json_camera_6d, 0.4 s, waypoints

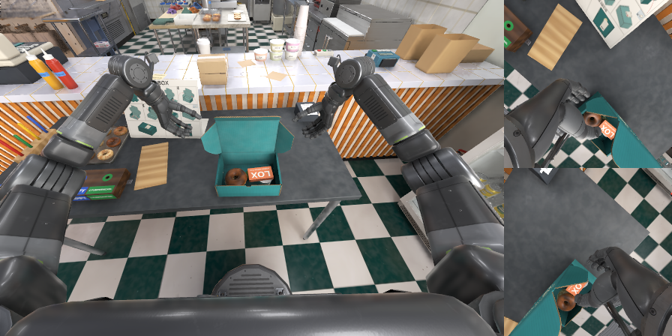R 180 -160 619, -77 36 53, 63 29 72, 68, tips 15 6 124, 21 90 126, 4 88 125, -12 90 122, -28 92 108. L -213 -163 605, 78 28 56, 63 -31 -71, 69, tips 15 -5 125, 21 -89 126, 4 -89 125, -12 -89 122, -28 -91 109. Base. Head -1 51. Camera 658, 0 -62 -78
{"right": {"position": [0.180, -0.160, 0.619], "rotation": [-0.101, -0.889, 0.447, 0.634, 0.289, 0.717], "gripper": 0.068, "thumb": [0.015, 0.006, 0.124], "index": [0.021, 0.090, 0.126], "middle": [0.004, 0.088, 0.125], "ring": [-0.012, 0.090, 0.122], "little": [-0.028, 0.092, 0.108]}, "left": {"position": [-0.213, -0.163, 0.605], "rotation": [0.030, -0.908, 0.417, 0.629, -0.307, -0.714], "gripper": 0.069, "thumb": [0.015, -0.005, 0.125], "index": [0.021, -0.089, 0.126], "middle": [0.004, -0.089, 0.125], "ring": [-0.012, -0.089, 0.122], "little": [-0.028, -0.091, 0.109]}, "base": [0.000, 0.000, 0.000], "head": [-0.021, 0.893]}

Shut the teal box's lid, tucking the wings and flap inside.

{"right": {"position": [0.176, -0.181, 0.612], "rotation": [-0.018, -0.781, 0.624, 0.532, 0.521, 0.668], "gripper": 0.069, "thumb": [0.015, 0.005, 0.124], "index": [0.021, 0.089, 0.125], "middle": [0.004, 0.088, 0.125], "ring": [-0.012, 0.089, 0.122], "little": [-0.028, 0.092, 0.108]}, "left": {"position": [-0.211, -0.177, 0.610], "rotation": [-0.016, -0.785, 0.620, 0.532, -0.532, -0.659], "gripper": 0.069, "thumb": [0.014, -0.005, 0.125], "index": [0.021, -0.089, 0.125], "middle": [0.004, -0.088, 0.125], "ring": [-0.012, -0.089, 0.122], "little": [-0.028, -0.091, 0.109]}, "base": [0.000, 0.000, 0.000], "head": [-0.019, 0.893]}
